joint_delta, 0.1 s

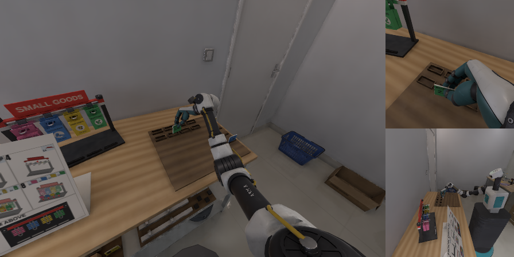R joints 54 25 77 54 -88 7, 654 -295 102, -3 52 -85, 99 12 3, 0, tips 15 40 124, 23 53 125, 6 54 125, -10 41 57, -22 41 52. Torso joints 250. Base. Head -31 33. Camera 128 -50 539, 65 -43 -62, -51 -86 6

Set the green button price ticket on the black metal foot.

R527410484420497506500t502513495i499494498m500495498r499501499l500500500 B500500500
